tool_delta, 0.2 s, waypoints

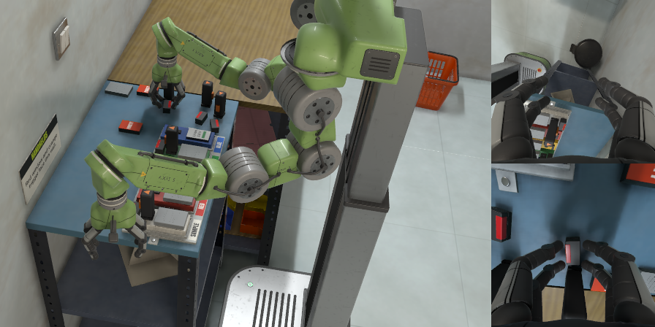R -151 1196 1597, 0 100 0, -100 0 -1, 28, tips 19 -22 146, 18 22 146, -18 21 146, -18 -21 146. L -193 1062 872, 0 100 0, -99 0 -13, 76, tips 18 46 146, 18 -46 147, -18 -46 147, -18 46 147. Base. Camera 1226, 6 67 74, 100 -9 0

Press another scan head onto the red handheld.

R500500510500500499502t500499501i500500500m500502501r500498501 L500500501500500500501t500501500i500499500m500499500r500500500 B500501500
